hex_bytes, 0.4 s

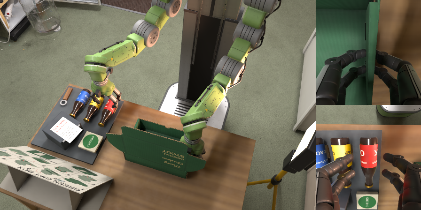R -230 1054 738, 2 100 6, 95 0 -31, 56, tips 18 -36 146, 18 36 147, -18 36 147, -18 -36 147. L 130 1111 487, 5 100 -9, 94 -8 -32, 4, tips 19 10 144, 18 -10 143, -18 -9 143, -18 10 144. Base. Camera 1910, 0 83 56, 100 1 0

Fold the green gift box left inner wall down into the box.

82D8157E48057F78008E980080080080080080080080080080080080082A8177E78067F17FFFFF7FD80E80D80080F7F28008008008008078117F6806800
